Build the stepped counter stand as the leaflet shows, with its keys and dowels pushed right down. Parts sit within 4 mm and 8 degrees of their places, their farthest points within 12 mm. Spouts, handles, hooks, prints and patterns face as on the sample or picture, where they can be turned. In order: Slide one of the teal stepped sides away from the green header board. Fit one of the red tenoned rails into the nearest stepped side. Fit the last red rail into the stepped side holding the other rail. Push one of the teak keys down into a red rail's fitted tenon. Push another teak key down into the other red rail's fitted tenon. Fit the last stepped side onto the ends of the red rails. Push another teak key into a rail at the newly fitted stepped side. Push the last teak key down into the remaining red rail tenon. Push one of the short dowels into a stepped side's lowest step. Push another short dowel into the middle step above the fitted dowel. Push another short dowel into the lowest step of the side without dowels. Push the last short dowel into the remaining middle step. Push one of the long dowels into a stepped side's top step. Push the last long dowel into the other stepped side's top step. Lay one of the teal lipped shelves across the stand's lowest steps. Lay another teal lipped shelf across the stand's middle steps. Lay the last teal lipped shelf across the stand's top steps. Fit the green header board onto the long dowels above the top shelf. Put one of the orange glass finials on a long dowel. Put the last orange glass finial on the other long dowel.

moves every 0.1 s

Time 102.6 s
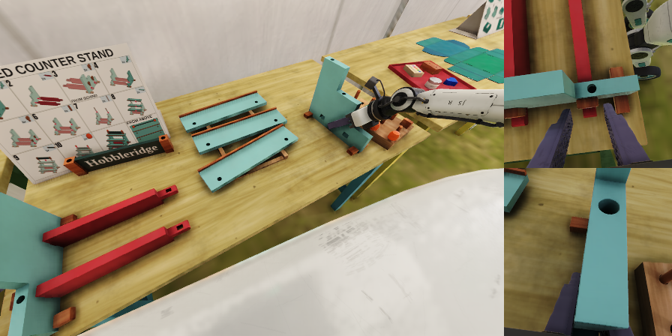C554 R574626393466578553584500555023e619538294 L376612241529594518551501414044e381543158 E475554

hold
hold
hold
hold
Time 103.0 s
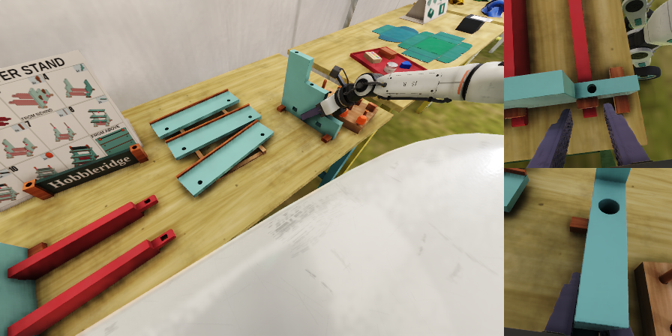C555 R556626400460577549577500563023e611538307 L376611228526594521560501420044e389543146 E469555

hold
hold
R500490501 L493500501503500497486
R498480500 L485500503505500493500
R488474493 L479503506508501489500
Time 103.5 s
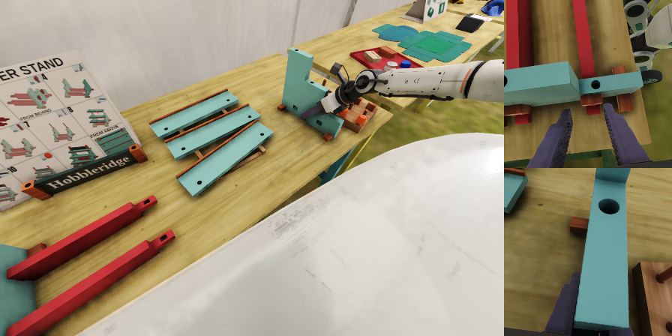C555 R556623400461579548578500563023e612537306 L372611228531592524561500420036e388542146 E469555

R478475481 L477507510510501487500
R470478472 L480512514511500486500
R464480468 L486516517511499486500
R461483465 L493520519510499489500
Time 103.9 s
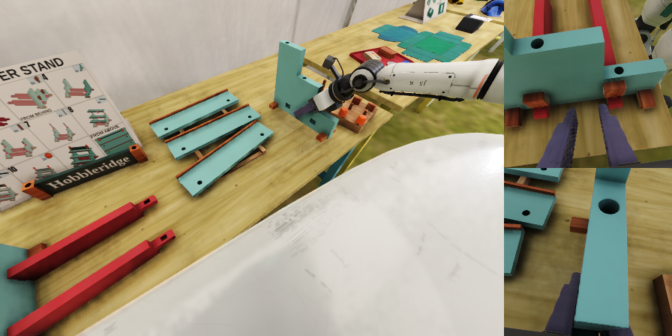C555 R544614389461578549578499563023e616537302 L365616234550578537560499420030e380537159 E469555

R461483465501500501500e502499497 L501521519508499492500e487502528
R461485464 L508518515505500495500
R461486464500500501500 L511515510
R461488463 L507507506
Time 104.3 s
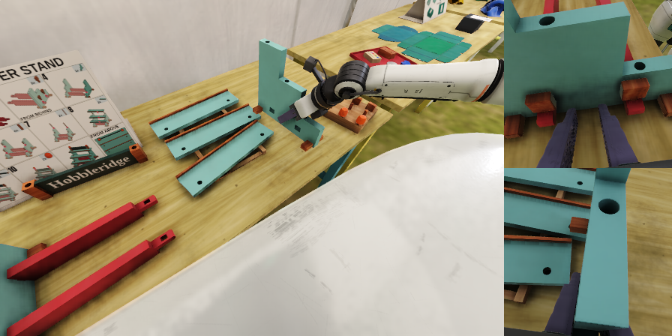C555 R527608374462578549578499562023e615536303 L367624241557570543560500420030e376538168 E469555

R461488464 L502502501
R461489463501500501500
R461490463e478493521
R461492463500500501500e470491526
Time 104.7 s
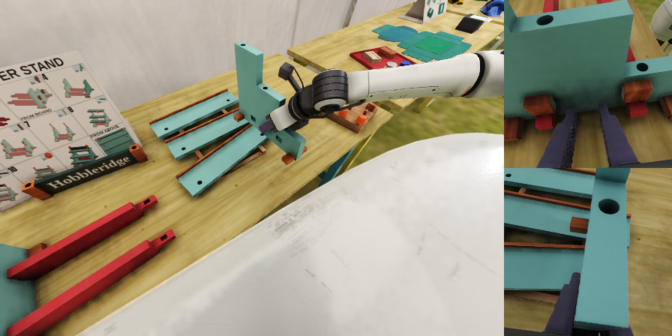C555 R509604358462578550579499562023e607534312 L367625242556571543560501420030e376538168 E469555

R461492464e466491527
R461494463e459494528 Le499501499
R461495463e453495527
R460496463e446497525
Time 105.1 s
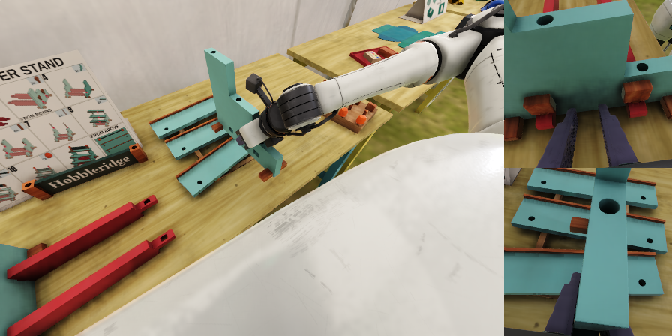C555 R492603342462578550579499561023e589531325 L367625241556571543560501420030e376538168 E469555

R460498464e440499521
R461500463501499501500e437501516
R461501463e434503510
R461503464501500501500
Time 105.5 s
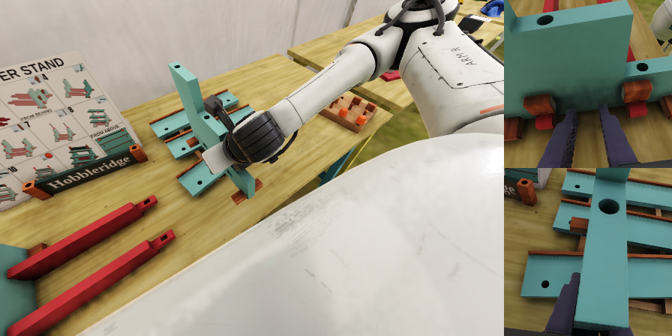C555 R474603327462578550579499561023e561531333 L367625241556571543560501420030e376538168 E469555

R460506465
R460508465e437513493
R461511465e441515487
R463516467e445516482
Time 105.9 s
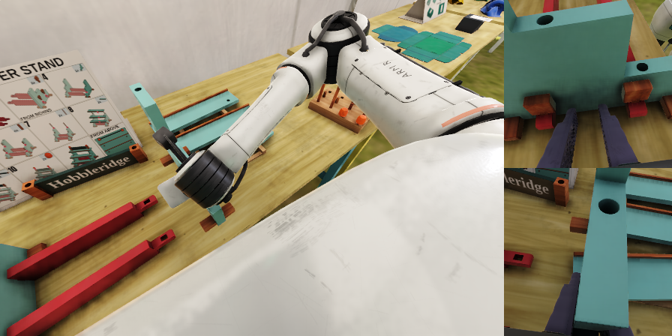C555 R456608312462578550579499561023e533537330 L367625241556571543560501420030e376538168 E469555

R465521469e451519479
R472527475500500501500e463521481
R480530482
R490527491
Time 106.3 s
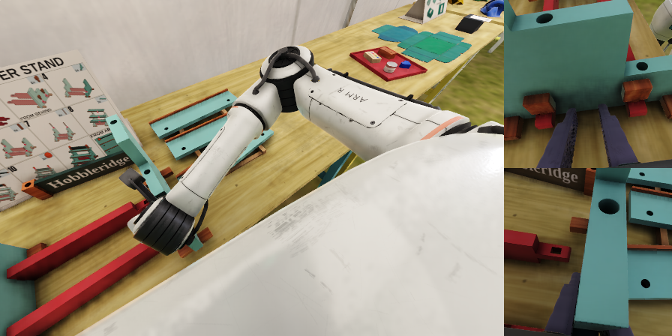C555 R444619301463578550580499560023e515546323 L368624241556571543560500420030e377538168 E469555

R497520497
R501510501
hold
hold
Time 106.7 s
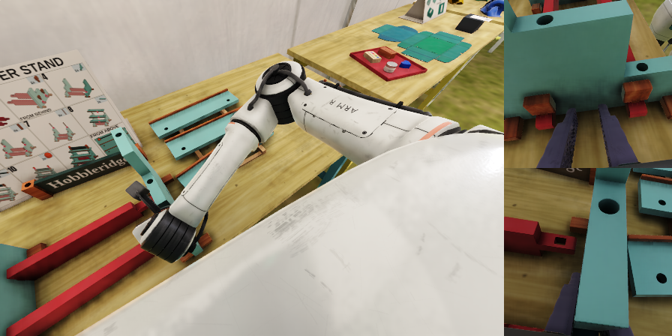C555 R443625301462578550579500561023e515550321 L367624241556571543560501420030e376538168 E469555

hold
R496498496501501500500 L503501501
R492499493 L506501502
R490499491 L506501502
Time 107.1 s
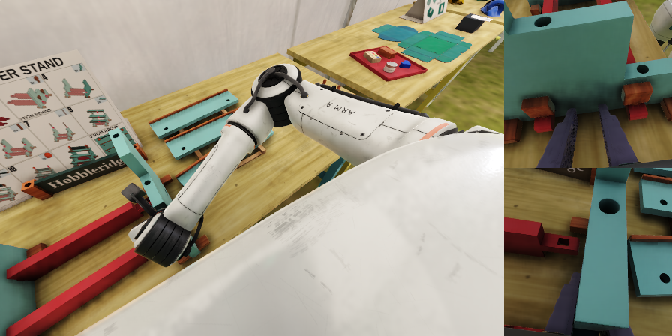C555 R441625299463577551581499559023e512551320 L369625242556571543560500420030e377538168 E469555

R490499491 L506500502
R490499491 L507500504
R487499489 L510499507
R483499485 L510499509
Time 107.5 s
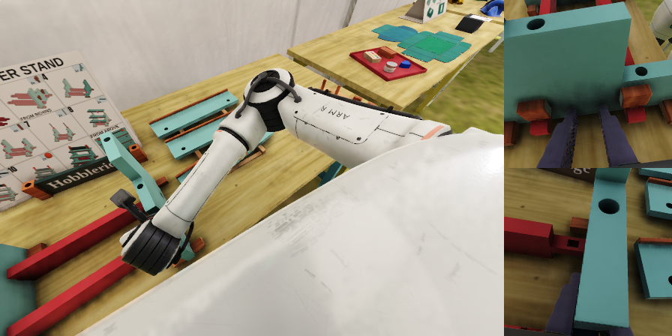C555 R438625298464577552580497560023e509551318 L370625242555572542560501420030e377538167 E469555

R478500481
R474500478
R474500476e480504481
R473500475e483504483
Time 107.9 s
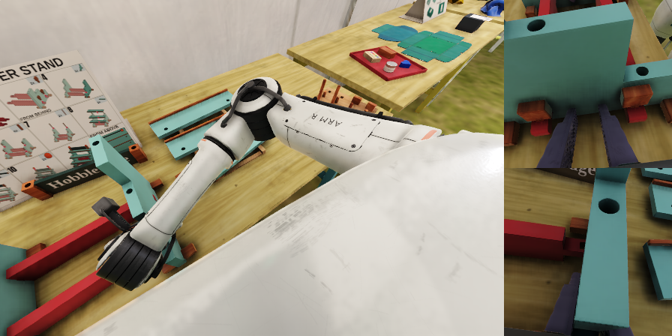C555 R433625295467577555583495556022e503553312 L369625242554573542561501420030e377538167 E469555

R474501475e487501487
R480500479 L511498509
R485500483497497503500
hold
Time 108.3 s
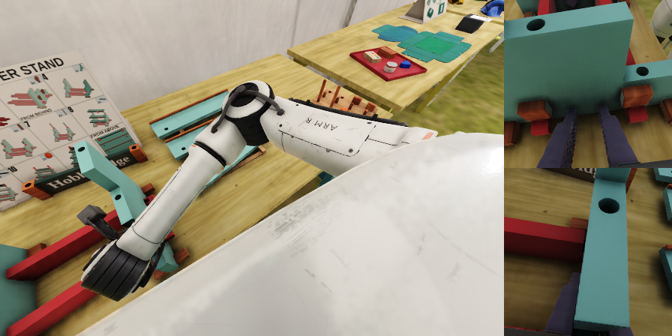C555 R429625292464577553580497560023e501552310 L370625242554573542560501420030e377538167 E469555

hold
hold
R496498494500500501500 L504499505501500499500
R499500499500500500519 L498499502500499500500
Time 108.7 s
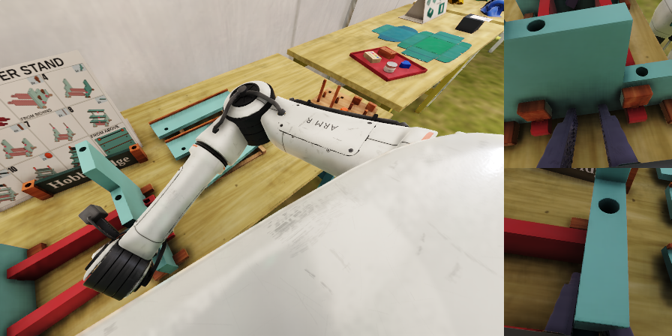C555 R429625291463577552580498560023e501552310 L370625242554573542560501420030e377538167 E469555

R500499500501500499500 L497499501
hold
L500500500501500500500
hold
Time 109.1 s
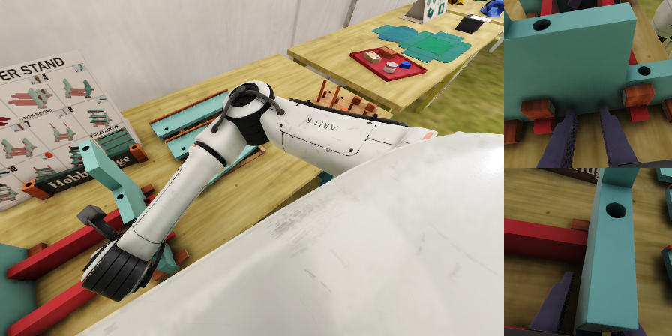C555 R429625291463577553580497560042e501552310 L369625243554573542561501420030e377538167 E469555

hold
R501501501
hold
hold
R505491494 L493492494
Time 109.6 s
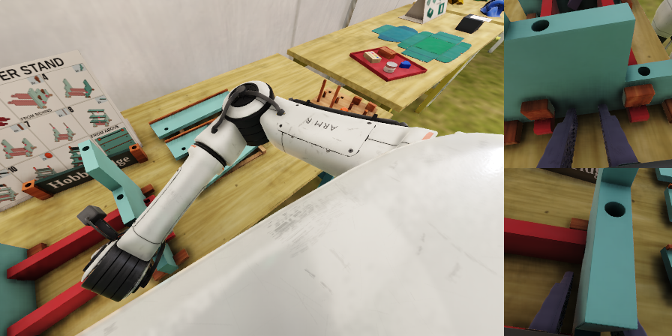C555 R429625291464577553580497560042e501552310 L369625242554573542561501420030e377538166 E469555

R510481487 L487483490
R513472482 L488473490
R514467481 L492466493
R510459486 L496457497
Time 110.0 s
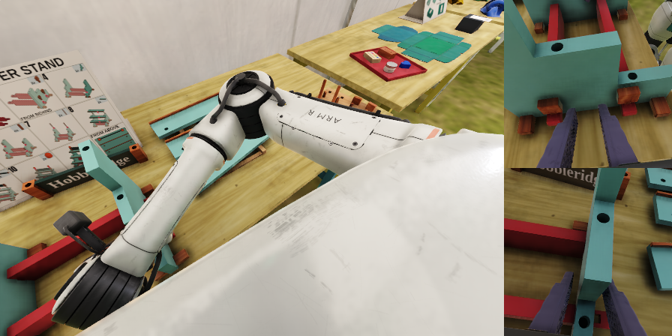C555 R434612284463577553580497560042e499548310 L364612239554573543561502421030e379537162 E469555

R506455492e496469501 L499450499
R503453496e496458501 L500447500
R502454498e499451499 L500447501
R504464502500502500500e503456500 L501447501
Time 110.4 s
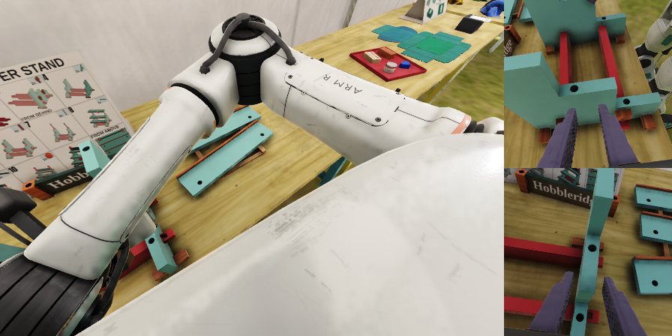C555 R436592282463577553580497560042e498532311 L364589239553573543561502421030e381537157 E469555

R509475508499504500506e508467503 L501447501
R519484520499507499500e516471509 L501447501
R529488532499510499500e526474517 L502449502499501499500
R536491538498512499500e533481521 L503460501
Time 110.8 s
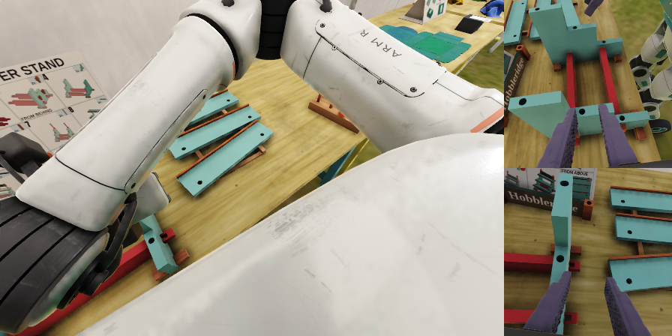C555 R446585292470578555587498550048e506518314 L364566239554573542561501420030e380535159 E469555

R539493539498512499500e537479520 L503472501
R540495539499512499500e539483519 L502485500
R541496538499513499500e540491519
R542497537498513499500
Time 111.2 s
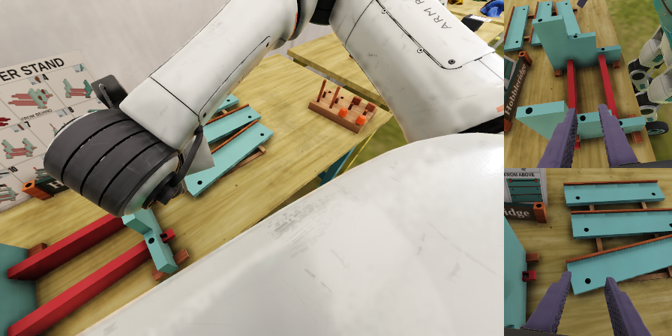C555 R464583309481580558594498533048e523512323 L365560239554573542560500420030e380533161 E469555

R542497537498513499500
R542499536498513499500
R542499536498513499500
R543500535499513499500e548502507
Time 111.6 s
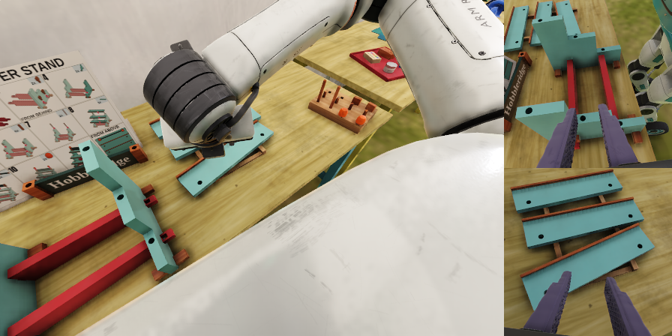C555 R483582324493582557599499514048e544513329 L365561239554573541560500420030e380533161 E469555

R544501534499513499500e547502503
R544501533498513500500
R544502533498513500500
R545503533499513500500
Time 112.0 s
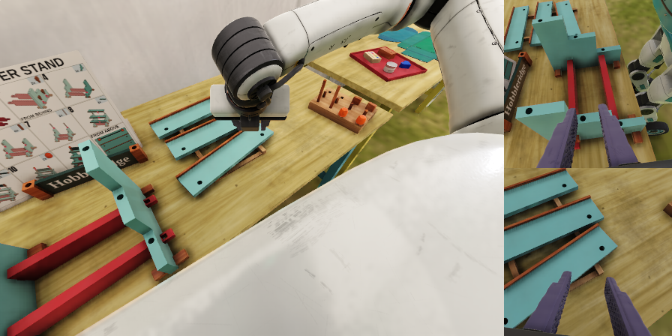C555 R503583339504583555600499495048e567516330 L365560239554573542560500420030e380533161 E469555

R545503532499514500500
R545503531498514500500e542510489
R545504530498513500500e540508486
R546504530499513500500
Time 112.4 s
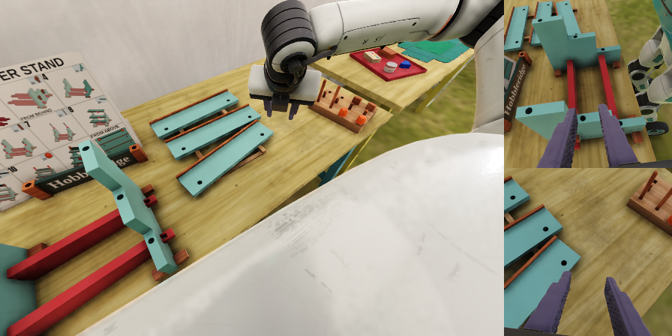C555 R523584352514585551597499475048e586520324 L365560239554573541560500420030e380533161 E469555

R546504529499513500500
R546505529499512500500
R546506528499512501500
R547506527499512501500
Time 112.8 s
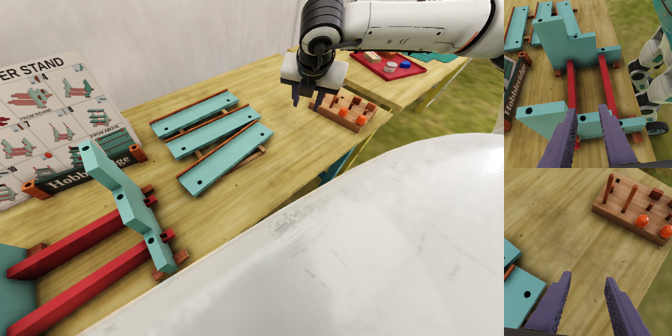C555 R544587364522587545590500457048e601526317 L365560239554573542560500420030e380533161 E469555

R547506527499512501500
R546506527499511501500
R546506527499510500500
R546506527499510500500
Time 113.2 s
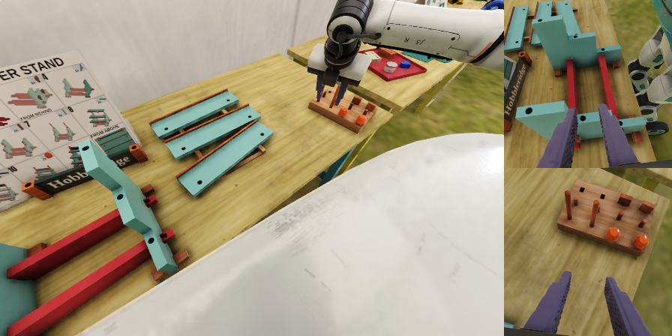C555 R565589376528588539582499443048e609531310 L365560239554573542560500420030e380533161 E469555

R546507527500510501500
R546508528500508501500
R545508529500507500500
R543509530500506500500
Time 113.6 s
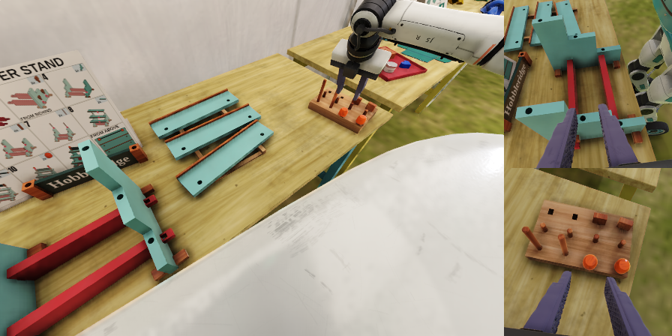C555 R585593388531589534574500433048e612533307 L365560239554573542560500420030e380533161 E469555

R541511531500505500500
R539513533500503500500e492496506
R536516535501502500500
R533518537
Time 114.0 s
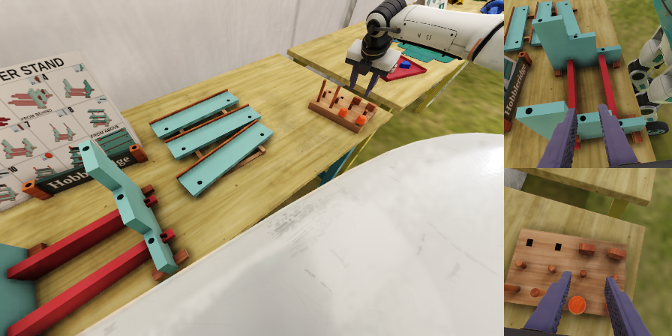C555 R603600402532589532571500429048e609532310 L365560239554573541560500420030e380533161 E469555

R529521536501500500500
R521518530501500500500
R513514521
R505507512
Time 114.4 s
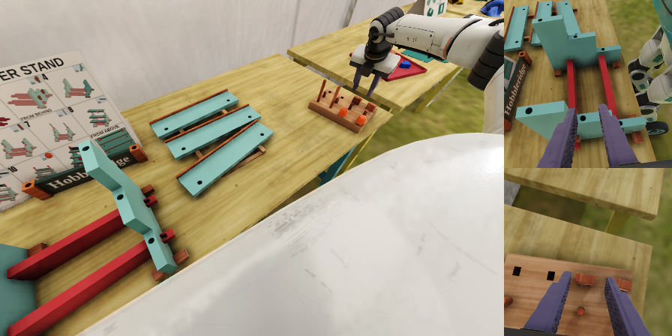C555 R612607413532589532570500429048e600534318 L365560239554573541560500420030e380533161 E469555

hold
hold
hold
R500500500
hold
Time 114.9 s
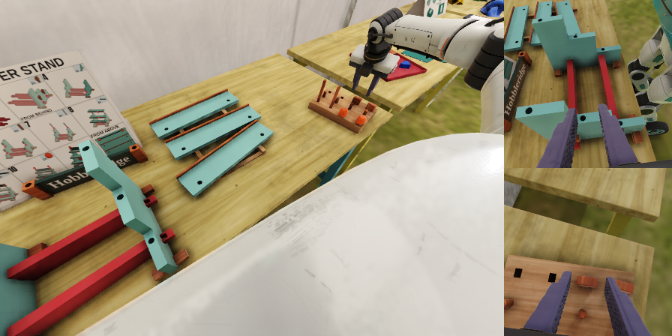C555 R612607414532589532571500429048e599534318 L365560239554573541560500420030e380533161 E469555

R500504500
R499511500
R499519500
R499524500
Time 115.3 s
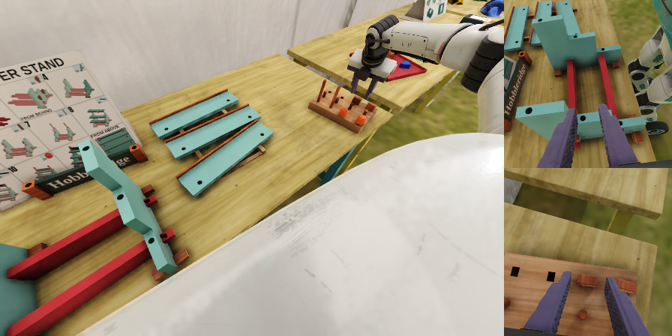C555 R611611414532589533571500429048e598536319 L365560239554573541560500420030e380533161 E469555

R500524500
R500519500
R500511500
hold
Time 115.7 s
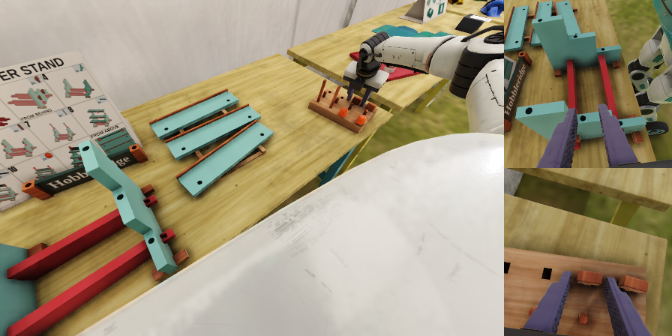C555 R611620414532589533571500429048e597538320 L365560239554573541560500420030e380533161 E469555

hold
R500500500500500500460
R500500500500500500460
R500500500500500500460
hold
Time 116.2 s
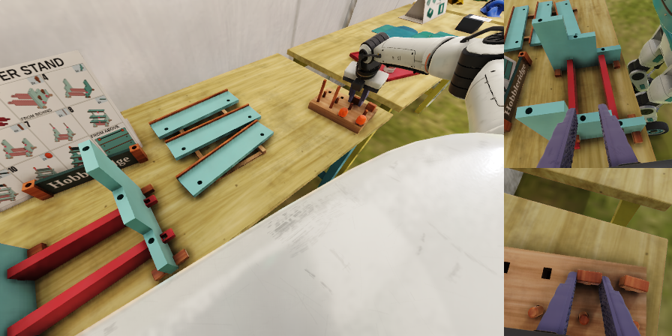C555 R611620414532589533571500429032e597538320 L365560239554573541560500420030e380533161 E469555

R500500500500500500468
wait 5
R500489500
R500477499500499500500
R499474498500497500500
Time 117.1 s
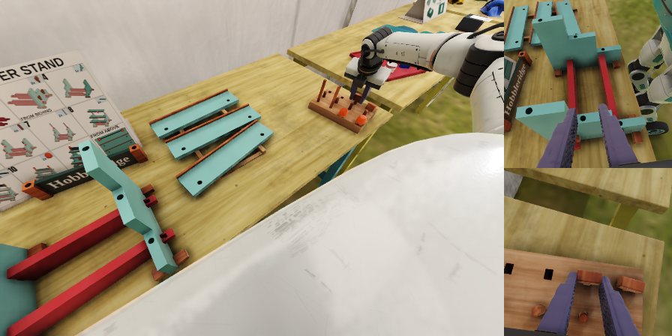C555 R611615414532589533571500430031e598537319 L365560239554573541560500420030e380533161 E469555

R497476497500493500500
R493478493500488500500
R489480489499483500500
R485481487499481500500
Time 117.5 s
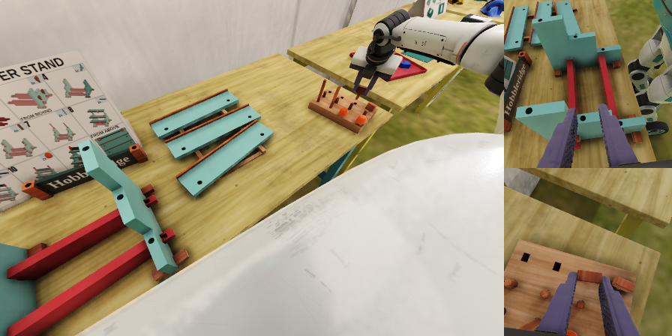C555 R608605411526589538582500443031e606534313 L365560239554573541560500420030e380533161 E469555

R483482485500481500500
R480484484500482500500
R477486482499482501500
R475488481499481500500
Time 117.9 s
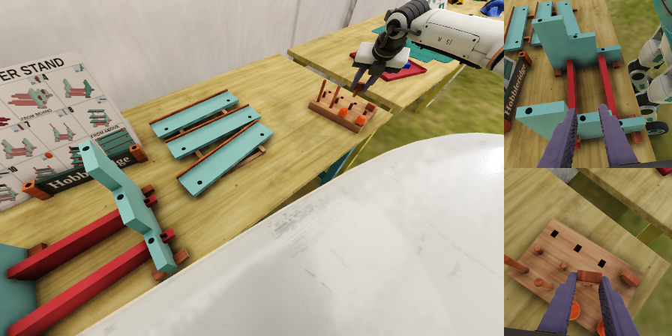C555 R599598404515589544595500469031e614535304 L365560239554573541560500420030e380533161 E469555

R472489481500481500500
R470490480500482501500
R468492480499482501500
R465494479499481500500
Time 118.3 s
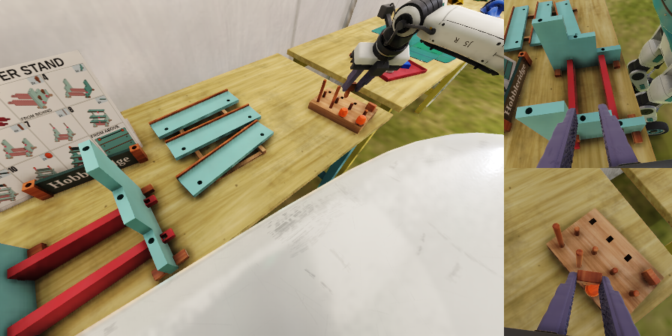C555 R586593395502589546600500497031e619536297 L365560239554573541560500420030e380533161 E469555

R462496478499481500500
R461497478500481500500
R459499477500481500500
R457500477499482501500
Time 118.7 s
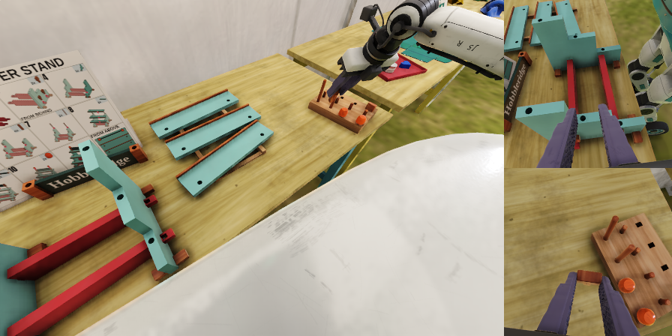C555 R569592386489589545597499525031e620536295 L365560239554573541560500420030e380533161 E469555

R456501477499482501500
R454502477500481500500
R453503476500481500500
R452504476499481501500
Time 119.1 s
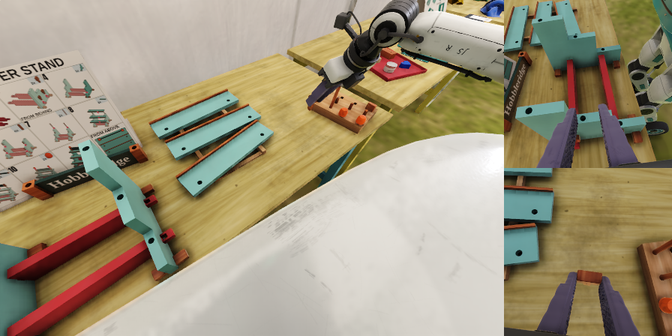C555 R549593376477589540586499551031e619536297 L365560239554573541560500420030e380533161 E469555

R451505476499481501500
R451505476500481500500
R451506476500481500500e485492519 Le500500501
R451506476500481500500
